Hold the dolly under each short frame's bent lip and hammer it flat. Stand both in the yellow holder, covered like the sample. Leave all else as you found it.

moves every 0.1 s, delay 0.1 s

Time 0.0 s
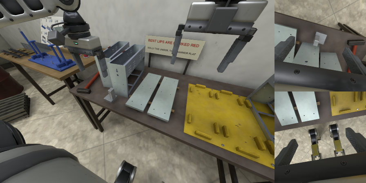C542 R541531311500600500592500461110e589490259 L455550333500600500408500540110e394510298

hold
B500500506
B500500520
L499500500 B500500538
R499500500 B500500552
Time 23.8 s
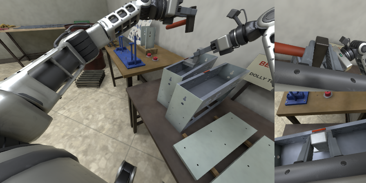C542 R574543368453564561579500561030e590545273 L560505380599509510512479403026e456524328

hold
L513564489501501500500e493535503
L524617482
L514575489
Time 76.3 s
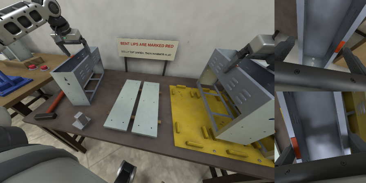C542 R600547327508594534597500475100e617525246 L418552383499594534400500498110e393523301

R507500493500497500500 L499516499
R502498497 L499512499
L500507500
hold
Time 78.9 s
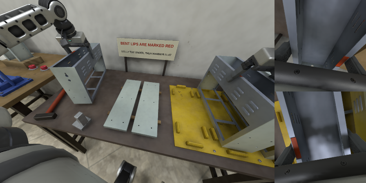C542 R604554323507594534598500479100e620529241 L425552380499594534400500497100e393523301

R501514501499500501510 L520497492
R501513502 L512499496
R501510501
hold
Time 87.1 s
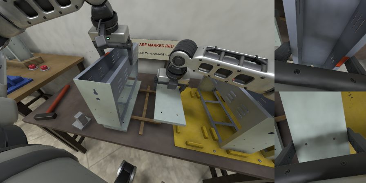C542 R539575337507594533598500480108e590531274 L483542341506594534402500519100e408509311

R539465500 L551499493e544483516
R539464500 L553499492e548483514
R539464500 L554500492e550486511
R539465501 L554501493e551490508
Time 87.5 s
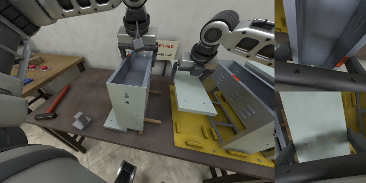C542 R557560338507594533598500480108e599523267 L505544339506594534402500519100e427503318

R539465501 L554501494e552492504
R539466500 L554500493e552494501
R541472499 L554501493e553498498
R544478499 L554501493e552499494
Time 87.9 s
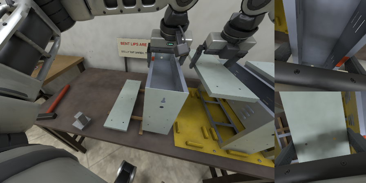C542 R574546338507594533598500480108e604517261 L529545336506594534402500520100e451499321

R547486498 L554501493e552502490
R549491498 L553502493e552504486
R548495498500500499500 L551502494e549506483
R544497498 L546502494e545507481
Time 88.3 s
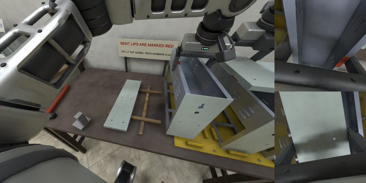C542 R595540337507594533598500480108e609516255 L553547333506594533402500520100e474501317

R535498498 L537501495500501499500e536507482
R525498498500500500500 L526500497e526505485
R513497499 L512498500e514502492
L503497500e504500497
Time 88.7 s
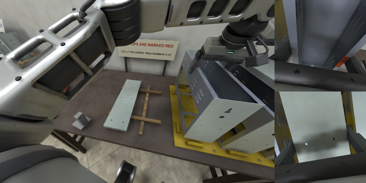C542 R609540337507594533598500481108e611516252 L568549331507594533402500521100e491504309

L499496500501500500500e500499499
Le500499500
hold
hold
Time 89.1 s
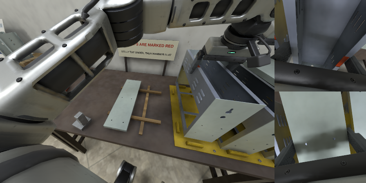C542 R609540337507594533598500481108e611516252 L568549331507594534402500521100e492504308

hold
L499497500
L499497501
L499497501
hold
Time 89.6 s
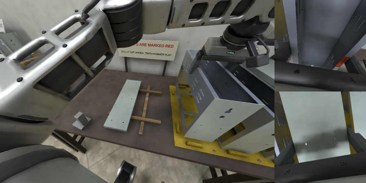C542 R609540337507594533598500481108e611516252 L568549331507594534402500521100e492504309

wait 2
L499499498
L499502498500499500500
L499506498
L499509498
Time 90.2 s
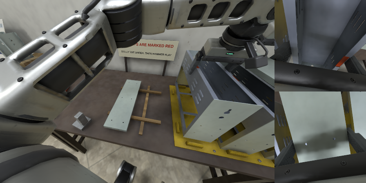C542 R609540337507594533598500481108e611516252 L568550331507594534402500520100e492505309

L499512499
L499513499e499504502
L500510499e500502501
L500508499500500500510e500502501
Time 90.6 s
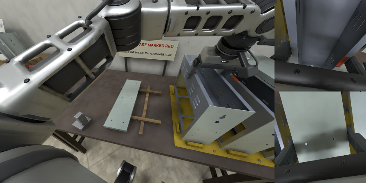C542 R609540337507594533598500481108e611516252 L567556331507594534402500520100e491507310

hold
hold
L499501500
hold
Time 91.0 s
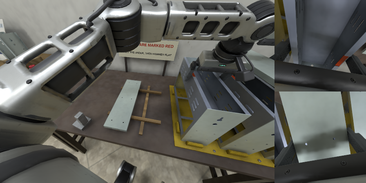C542 R609540337507594533598500481108e611516252 L568558331507594534402500520110e491508311

hold
hold
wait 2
L501501499
hold
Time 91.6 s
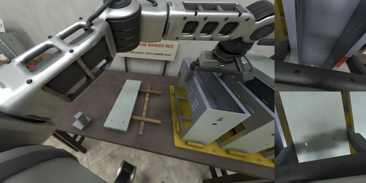C542 R609540337507594533598500481108e611516252 L567558331507594534402500520110e491508311

hold
hold
L500493499
R500500498 L500485499
R497503492 L499476499
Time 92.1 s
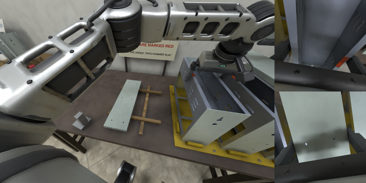C542 R609540337507594533598500481108e611516252 L568558331507594534402500520110e492508311

R495507485 L497472500
R493510478 L490473503
R491512474500501500500 L480478507
R492511476 L468486511e469488513
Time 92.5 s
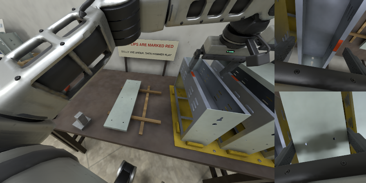C542 R607543331507594533598499480108e615519247 L566547331507594534402500520110e490503310

R494508481 L459492514e460490517
R496504489 L454499516e454495518
L452504516e452499517
L452511513
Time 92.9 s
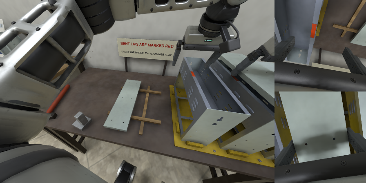C542 R604547323508594533598499480108e619521240 L549543337507594534402501520110e473499316

L455518511
L458527509
L459532507
L459534506e460515505
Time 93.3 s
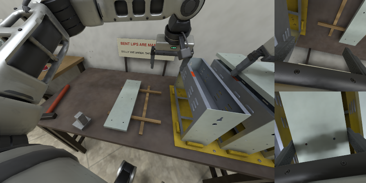C542 R604547323507594533598499480108e619521240 L527552342507594534402500520110e448505323

L460534506e461514502
L460535504
L460535502
L460534500
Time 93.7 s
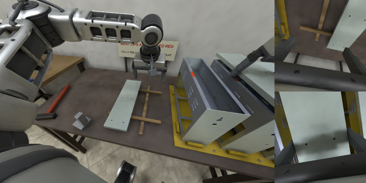C542 R604547323507594533598499480108e619521240 L511566344507594534402500520110e435510324

L460534499
L462533498
L466530498
L472524498e476510489
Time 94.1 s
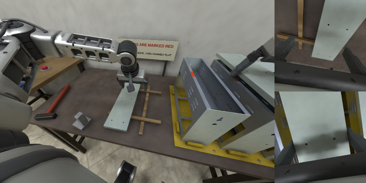C542 R604547323507594533598499480108e619521240 L492583344507594534402500520110e415521319

L480518499
L490508499
hold
L500500500
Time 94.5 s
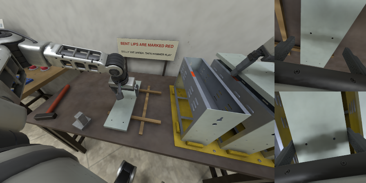C542 R604547323507594533598499480108e619521240 L485589343507594534402500520110e411523317

hold
R500500500 L500501500
R500502500 L500508502499500496500
R500504500 L499515503498501493500
R499506500 L499516502499500494500
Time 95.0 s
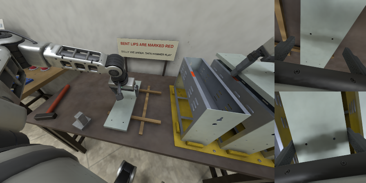C542 R604547323507594533598499480108e619522240 L485590344509594533402503520110e410524316

R500508500 L500513501500500496500
R500511500 L502508500
R500512500 L503504500
R500510500 L503503500500500502500
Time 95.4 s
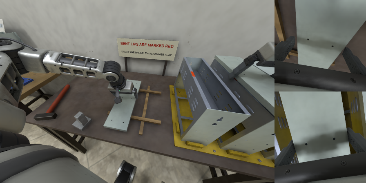C542 R604551323507594533598499480108e620523240 L485596344515594532402509520110e408527315

R500506500500499501500 L502504500501500504500
R500503499 L501507499501500505500
R500501499500500500500 L500510499501500505500
L500511500501500504500
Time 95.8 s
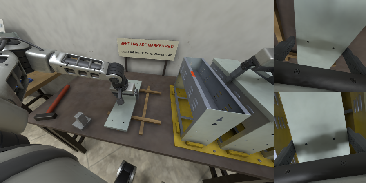C542 R604554323507594533598500480108e621525239 L486598344510594533402504520110e411527318

L499511500
R500500500 L499506500500500501500
hold
hold
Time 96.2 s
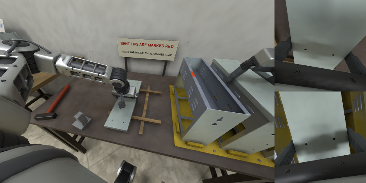C542 R604554323507594533598500480108e621525239 L486602344507594534402500520110e414528319

R500501500500500500510 L501500500500500500460
L500500500500500500460
L500500500500500500490
L500500500500500500490
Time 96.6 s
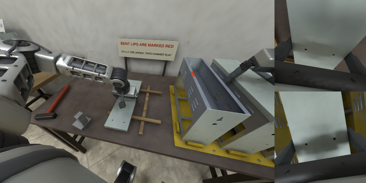C542 R604554323507594533598500480110e621525239 L486602344507594534402500520108e414528319

L500500500500500500490
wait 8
R500494501 L501493500
R500488500 L504484500
R500481498 L512474500e508485503
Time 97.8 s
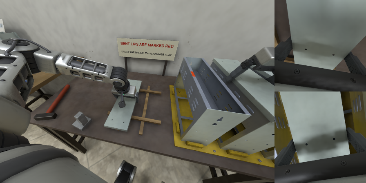C542 R604553323507594533598500480110e620525239 L486600344506594533402500520108e414528319

R501477496 L520467498
R505477490 L528462498501500501500
R507481483 L534461497
R510487475 L538460496
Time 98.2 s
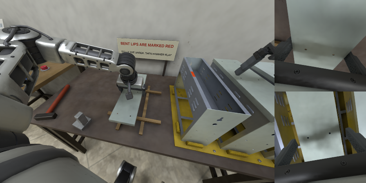C542 R606543320507594533598500480110e620521239 L496586343506594534402499520108e420521321

R512493471 L539460496
R511497473 L539460496e536477503
R508499479 L539461497e536476500
R504500489 L539461497
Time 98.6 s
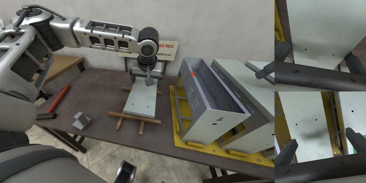C542 R610540307507594534598500480110e624522227 L515566341505594534402498520108e440510324

R501501497 L539461496
L539461496
L539462496
R500500500 L541466496
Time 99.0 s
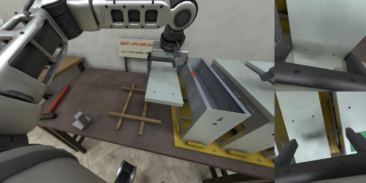C542 R611541307507594533598500480110e624522226 L532550340505594534402498520108e457502322

L543472495e543487486
L545483492500499499500e545492484
L546494489e546499483
L545505487e544506483
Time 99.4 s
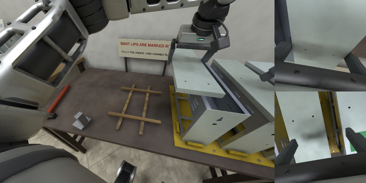C542 R611541307507594533598500480110e624522226 L549542337505594533402499519108e472499317

L542511486e541509482
L534512488e533509484
L524510492
L512505496
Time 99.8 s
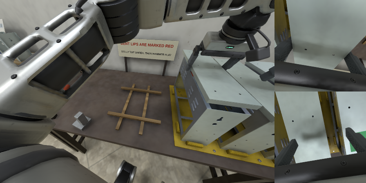C542 R611541307507594533598500480110e624522226 L566546331506594533402499519108e490502309

L504501499
hold
hold
L499501499
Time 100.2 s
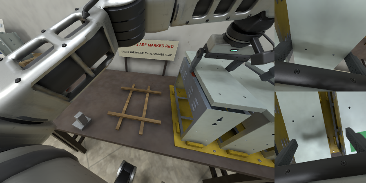C542 R611541307507594533598500480110e624522226 L568547331506594534402499519108e493504308

L498502500
L498505500
L499508500
L499511500500501500500
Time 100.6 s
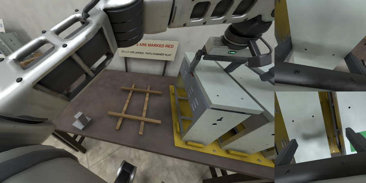C542 R611541307507594533598500480110e624522226 L568550330506594534402499519108e492505309

L499511500
L500509500
L500507499500500500510
L500503499500500500500
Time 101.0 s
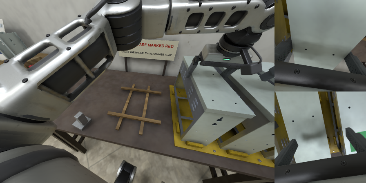C542 R611541307507594533598500480110e624522226 L567554331506594533402499520108e492506310

hold
hold
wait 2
R501493493 L500494500
R503486485 L500487500
